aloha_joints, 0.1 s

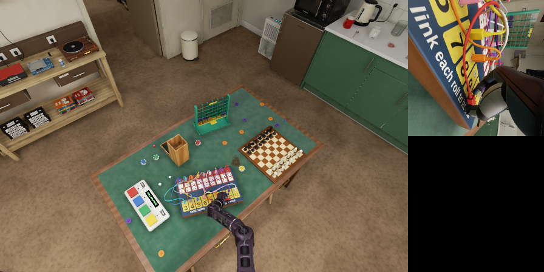R joints 34 53 -57 52 11 -64 52, 412 -593 53, -46 -52 -72, 75 -66 0, 13, tips 13 22 104, 12 57 105, 5 36 62, -8 34 55, -18 33 49. Torso joints 732. Base. Camera 188 -88 1472, 37 -45 -81, -77 -63 0
[0.591, 0.924, -1.000, 0.916, 0.189, -1.126, 0.915, 0.16, 0.013, 0.022, 0.104, 0.012, 0.057, 0.105, 0.005, 0.036, 0.062, -0.008, 0.034, 0.055, -0.018, 0.033, 0.049, 0.732, 0.000, 0.000, 0.000]

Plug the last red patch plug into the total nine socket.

[0.590, 0.925, -1.000, 0.918, 0.189, -1.126, 0.916, 0.06, 0.013, 0.027, 0.104, 0.012, 0.052, 0.105, 0.005, 0.036, 0.061, -0.008, 0.034, 0.055, -0.018, 0.033, 0.050, 0.732, 0.000, 0.000, 0.000]
